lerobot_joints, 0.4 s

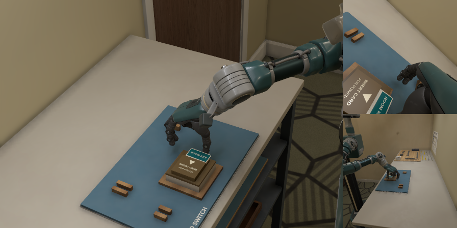R joints 14 74 -25 131 40 -73 60, 445 -280 51, -1 -1 -100, 98 -17 0, 70, tips 15 4 125, 24 89 126, 6 89 125, -10 40 66, -22 39 60. Torso joints 684. Camera 161 612 920, 26 -72 -64, -95 -30 -6
{"j1.pos": 14.1, "j2.pos": 73.6, "j3.pos": -24.8, "j4.pos": 131.0, "j5.pos": 39.8, "j6.pos": -73.3, "j7.pos": 59.8, "grip.pos": 73, "thumb_x.pos": 15.1, "thumb_y.pos": 4.2, "thumb_z.pos": 124.7, "index_x.pos": 23.5, "index_y.pos": 89.5, "index_z.pos": 125.7, "middle_x.pos": 6.3, "middle_y.pos": 89.3, "middle_z.pos": 125.4, "ring_x.pos": -9.6, "ring_y.pos": 40.0, "ring_z.pos": 66.1, "little_x.pos": -21.5, "little_y.pos": 38.9, "little_z.pos": 59.5, "t1.pos": 684.3}

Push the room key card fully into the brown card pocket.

{"j1.pos": 12.2, "j2.pos": 83.0, "j3.pos": -20.0, "j4.pos": 131.8, "j5.pos": 47.8, "j6.pos": -68.3, "j7.pos": 60.0, "grip.pos": 95, "thumb_x.pos": 15.3, "thumb_y.pos": -6.4, "thumb_z.pos": 124.4, "index_x.pos": 23.5, "index_y.pos": 99.4, "index_z.pos": 125.6, "middle_x.pos": 6.3, "middle_y.pos": 99.3, "middle_z.pos": 125.3, "ring_x.pos": -9.6, "ring_y.pos": 40.0, "ring_z.pos": 66.2, "little_x.pos": -21.2, "little_y.pos": 38.9, "little_z.pos": 59.3, "t1.pos": 684.3}
